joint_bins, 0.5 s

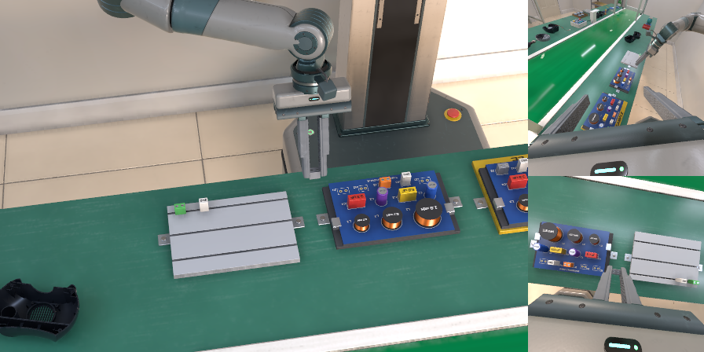R joints 69 65 -83 132 -123 80 69, 518 -318 90, 33 -1 -94, -1 -100 0, 19. L joints 43 46 -14 119 -80 85 -1, 547 190 312, 19 -79 -58, -86 -42 29, 128. Torso joints 667. Base. Camera 1511 -536 1306, -63 8 -77, 15 99 -2

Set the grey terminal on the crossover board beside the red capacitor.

119 108 119 124 109 131 145 0 128 128 128 128 128 128 128 255 128 128 128 128
